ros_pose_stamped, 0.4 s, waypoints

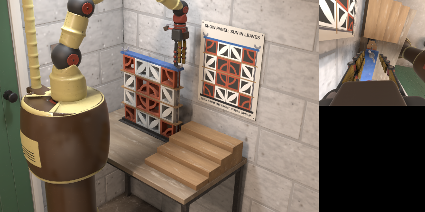R 681 -42 489, 0 0 -100, -95 -31 0, 50. Base. Camera -917 -1638 1255, 61 67 -41, 74 -67 1
pose: {position: {x: 0.6812, y: -0.0416, z: 0.4888}, orientation: {x: 0.810, y: -0.586, z: -0.002, w: 0.000}}
gripper: {position: 0.0501}
base: {forward: 0.0000, left: 0.0000, turn_left: 0.000}

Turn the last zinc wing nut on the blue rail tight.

pose: {position: {x: 0.6497, y: -0.0442, z: 0.5350}, orientation: {x: 0.810, y: -0.586, z: -0.001, w: 0.001}}
base: {forward: -0.0001, left: 0.0000, turn_left: 0.000}
